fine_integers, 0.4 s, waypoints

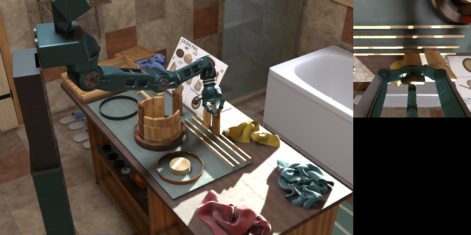R 656 144 992, 21 6 -98, 24 97 11, 10, tips 0 -10 150, 11 6 150, -16 9 152. Base. Camera -20 -1516 2184, 23 79 -56, 96 -29 -1
65618,14409,99159,3647,29096,1230,1037,0,-1028,15025,1051,607,14991,-1563,902,15213,0,0,0

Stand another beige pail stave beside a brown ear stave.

65038,12199,102177,3676,27931,1148,0,0,-447,14714,286,470,14699,36,3,14423,1,0,1
